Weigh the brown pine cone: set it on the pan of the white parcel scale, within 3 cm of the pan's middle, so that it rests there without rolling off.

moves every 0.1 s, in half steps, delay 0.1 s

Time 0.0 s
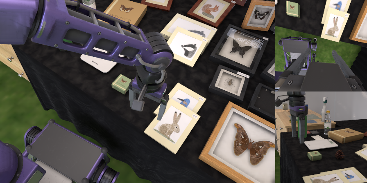C555 R509646330500600500589500454080e437539303

hold
R502502513
R503506534
R507512558
R511514579502500499500
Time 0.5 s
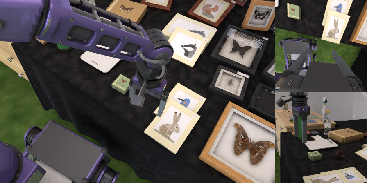C555 R509648337500600500589500454080e439540306

R511518593
R511522596503500498500
R512524598
R512524595503500498500
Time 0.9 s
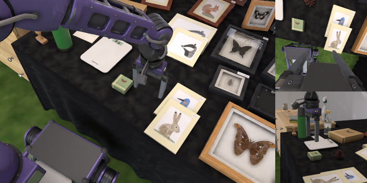C555 R512652358501600501589500454080e446546316

R512528598
R511528593503500498500
R511530593503500498500
R511532593503500498500
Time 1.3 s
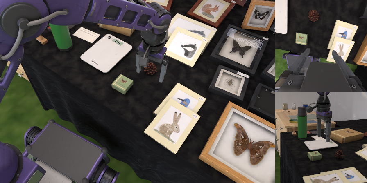C555 R514658379502600503589500454080e452556328

R511538593503500498500
R511540593504500499500
R511542589504500499500
R511548586503500498500
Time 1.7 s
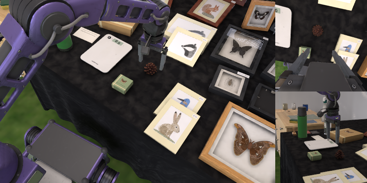C555 R516666397502600505589500454080e456566337

R510552573
R507552558503500498500
R506546539
R504538521
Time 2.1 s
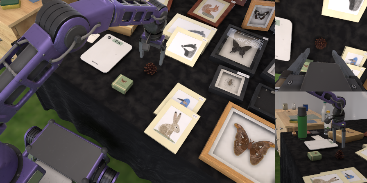C555 R518678413503600507589500454080e460584348

R503524508
hold
R500502500
hold
hold
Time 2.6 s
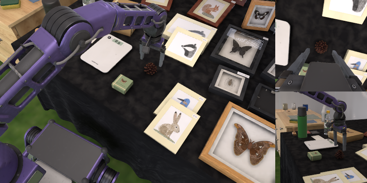C555 R518682414504600507589500454080e460586349

R500514500
R501538502
R501554502
R501556502500500500497
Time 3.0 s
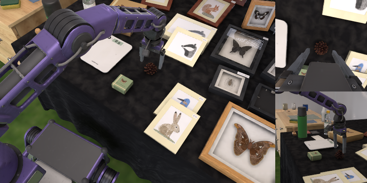C555 R518689414504600507589500454080e461590350

R501548502
R501538502
R501520502500500500497
R500508500
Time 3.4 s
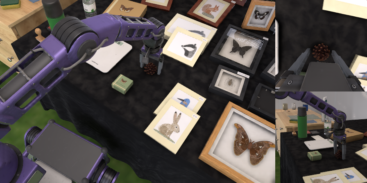C555 R519697414503600507589500454074e462596352

R500502500500500500497
hold
R500500500500500500497
hold
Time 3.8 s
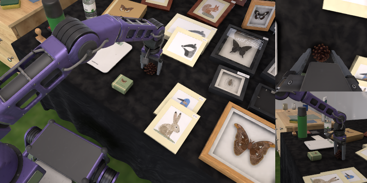C555 R519697414503600507589500454068e462596352

R500500500500500500497
hold
R500500500500500500497
hold
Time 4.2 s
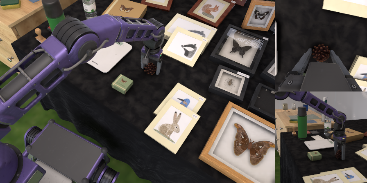C555 R519697414503600507589500454062e462596352

R500500500500500500497
hold
hold
R500500500500500500497
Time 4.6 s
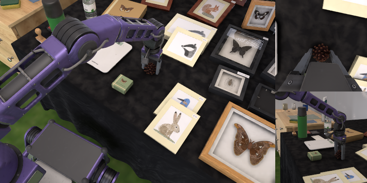C555 R519697414503600507589500454061e462596352

hold
hold
R495476503
R487454506
R464438514
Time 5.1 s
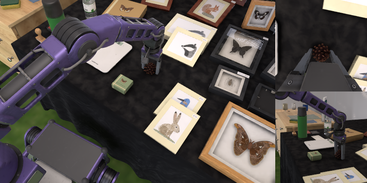C555 R518694415503600507589500454060e461592351

R443438523
R424444531
R415460535
R407472540
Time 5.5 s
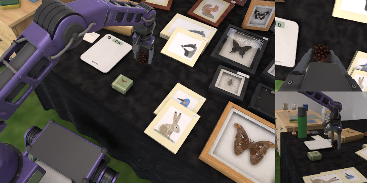C555 R504681420504600507589500454060e452580353

R407484540
R404494540
R404502540
R408516539
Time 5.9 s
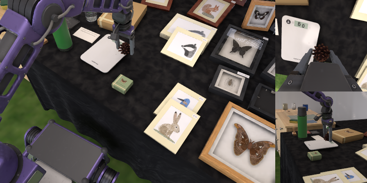C555 R483678429504600507589500454060e440575357

R414526537
R429538530
R449544521
R472542512
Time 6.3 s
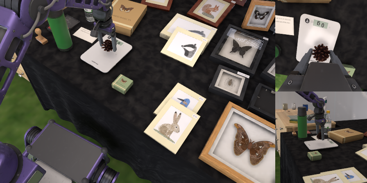C555 R466685436504600507589500454060e433578362

R487532506
R497520502
R498506501
hold
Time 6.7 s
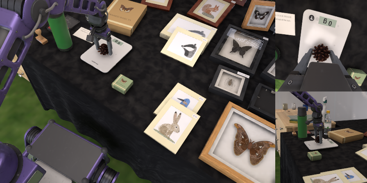C555 R463691437503600507589500454060e433581364

hold
R500500500
R500504500
R500510500
R500510500
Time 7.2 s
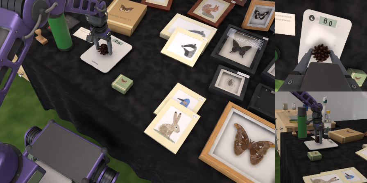C555 R463692437503600507589500454060e433581364

R500508500
R500506500
R500500500
hold
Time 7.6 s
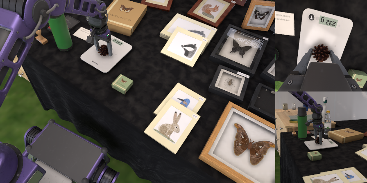C555 R463693437503600507589500454060e433581364

hold
hold
hold
hold
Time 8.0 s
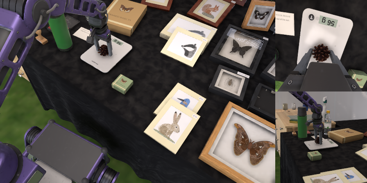C555 R463693437503600507589500454060e433581364

R500500500500500500520
hold
hold
hold
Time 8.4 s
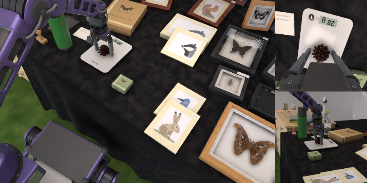C555 R463693437503600507589500454080e433581364

R500498500
R499482498
R498460497
R498436497
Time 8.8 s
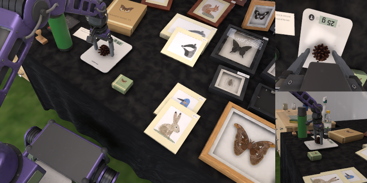C555 R463691437503600507589500454080e433580364

R498424497
R498422497
R498428497
R498438497
